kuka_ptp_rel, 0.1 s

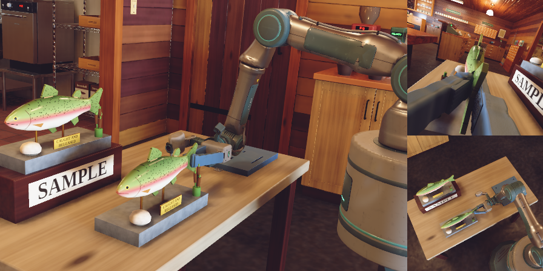R joints 19 73 94 86 91 12, 585 73 115, 25 97 0, 97 -25 -1, 5. Torso joints 270. Base. Camera 218 1286 547, 25 -93 -27, -96 -28 8

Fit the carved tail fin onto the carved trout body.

PTP_REL {A1 -0.06, A2 0.08, A3 -0.19, A4 0.05, A5 0.09, A6 0.19}
GRIP(18.9)
